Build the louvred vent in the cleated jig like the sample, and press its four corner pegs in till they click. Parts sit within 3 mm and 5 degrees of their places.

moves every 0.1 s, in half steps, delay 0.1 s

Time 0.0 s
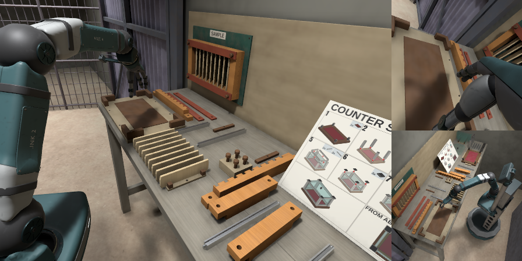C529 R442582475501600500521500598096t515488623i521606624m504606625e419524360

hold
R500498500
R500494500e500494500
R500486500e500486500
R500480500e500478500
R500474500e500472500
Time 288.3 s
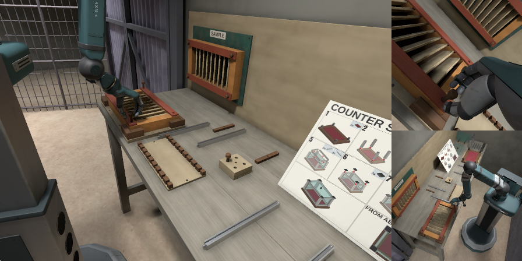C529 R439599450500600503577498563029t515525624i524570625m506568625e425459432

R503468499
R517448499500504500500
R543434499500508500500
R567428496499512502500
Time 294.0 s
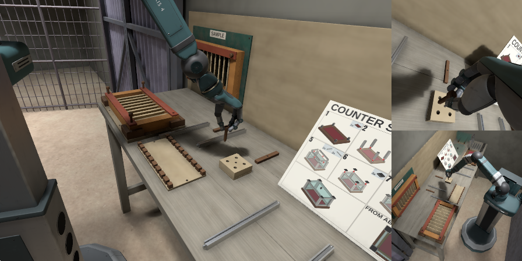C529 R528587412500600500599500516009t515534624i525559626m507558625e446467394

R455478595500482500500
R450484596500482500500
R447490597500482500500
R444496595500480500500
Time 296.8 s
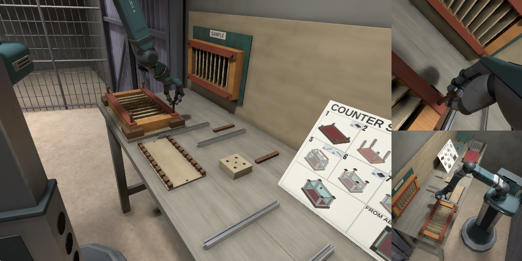C529 R479595476500600503580498559009t515535624i525559626m506558625e429463431

R503510499
R503510499
R500512500
R500512500
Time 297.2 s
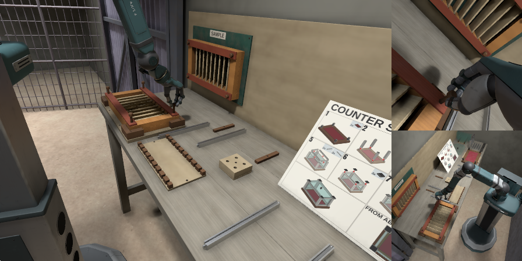C529 R480597476500600503581498559009t515535624i525559626m506558625e430465431

R500512500
R500510500
Ri497489496
Rt503518494i497488496m500494497
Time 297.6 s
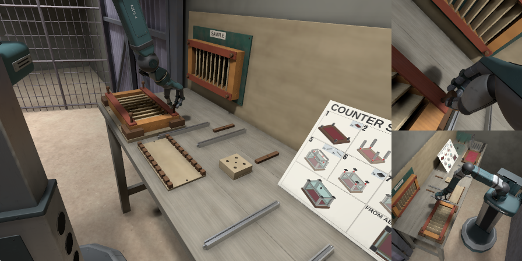C529 R480599476500600503580498559009t515535624i525559626m506558625e430467432

Rt503520493i497487495m500493497
Rt503521492i497486495m500492496
Rt502514496i498491497m500495498
Rt500503499i499498499m500499499
Rt500498500i500502500m500502500
Rt500497500i500504500m500504500
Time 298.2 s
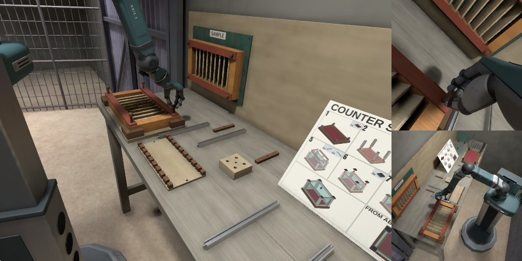C529 R480599476500600503580498559009t515534625i525559626m507558625e430467432

Rt500494500i500507500m500507500
Rt500491499i500509499m500510500
R500500500t500494499i499506499m500507500
Rt500497500i499502500
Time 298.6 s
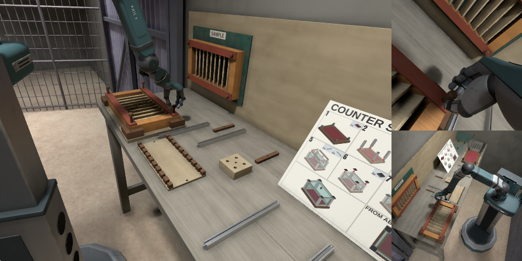C529 R480599476500600503580498559023t515528624i525567626m507565625e430467432

R500494500
R502478501
R502460501
R500444500
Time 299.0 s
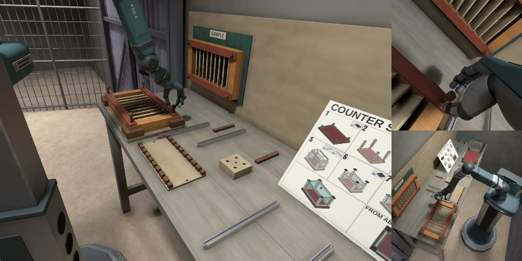C529 R480598476500600503580498559029t514525624i524569626m507569625e430466431

R500438500
R500450500500500500500
R500466500
R500484500
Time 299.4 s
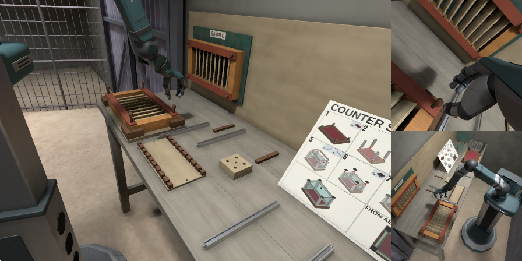C529 R480586476500600503580498559029t514525624i524569626m507569625e426457429

hold
hold
Rt502501500i500501500
Rt521510499i501511501m500508503
Rt543529489i503540495m500533504
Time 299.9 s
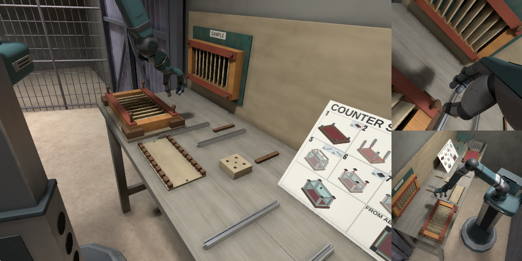C529 R480584476500600503580498559029t515525624i524569626m507569625e425455428

Rt549547474i503559483m499556497
Rt529558460i501554476m498564481
Rt496555459i500534478m498551473
Rt486534473i500515487
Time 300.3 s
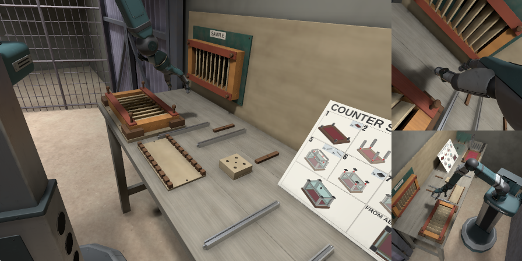C529 R480584476500600503580498559041t571570601i527626612m506625623e425455428

Rt492511492i499502498m499507494
Rt498497504i495484513m499486511
Rt496483511i491453527m499444522
Rt485470512i493426523m500407497
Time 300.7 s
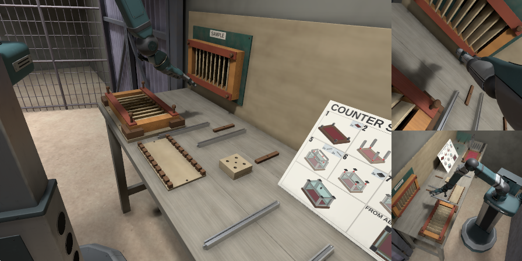C529 R480584476500600503580498559026t560600577i525635605m504647609e425455428

Rt472460504i496426509m502414463
Rt467459493i500454498m503452450
Rt472460492i500483497
Rt473459491i499494499
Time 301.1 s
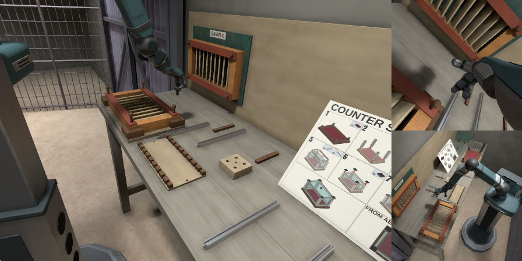C529 R480584476500600503580498559000t552587590i516561628m506545587e425455428

Rt474460491i499496499m500500496
R500502500501500498500t475459490i499494499
R498508499504498493500t475459491i498493498
R497518498506496487500t475457490i498493498
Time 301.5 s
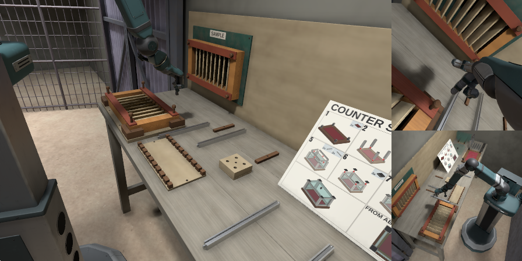C529 R480584476500600503580498559000t551587590i515562628m506544574e426455428

R497530498508496484500t476459490i497493498
R498538496508496484500t477459490i497495498
R499538497t476457489
R498534499t477457489
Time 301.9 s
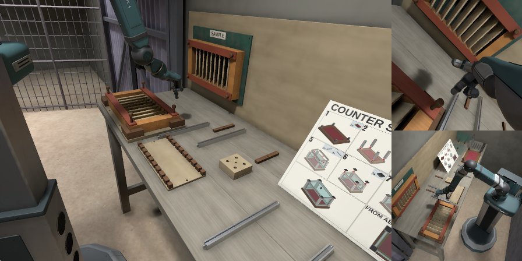C529 R480590476511599509578486561000t552587590i515561628m506544574e428460430

R497528498501500498500t478457489i495496498
R497524498t479459490
R498522499t480459490
R498524499t478457488
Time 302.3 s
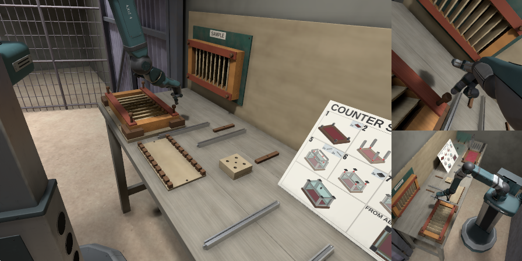C529 R480596475512599509577484561000t552587590i515562628m506544574e430466431

R498526499t479458490i496494498
R500526500t479458489i496495498
R498524499t478457489i497493498
R498518499t479459490i497492497
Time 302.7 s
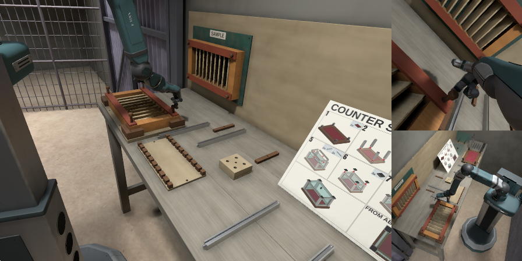C529 R479601475512599509577484561000t552587590i515562628m506544574e431470433

R500510500t479458490i497490497
Rt480459490i497488497
Rt478457489i497488496
R498500499t478457488i497487496
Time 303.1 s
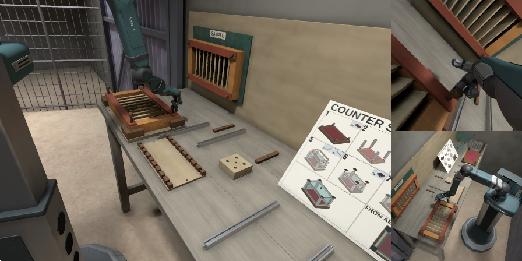C529 R479604475512599510577484561000t552587590i515558627m506544574e432473433

Rt479458489
Rt480459490i497488496
R505498503t478457488
R512496510t479458490i498485495
R518490516t479458489i496490497
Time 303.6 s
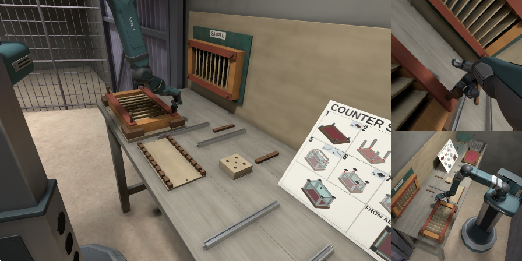C529 R480604476512599509577484561000t552587590i516556627m506544574e432473433

R518484516t478457489i495498499
R514472511t479459490i495499499
R507460504t479459490i496498499
R497456498t480459490
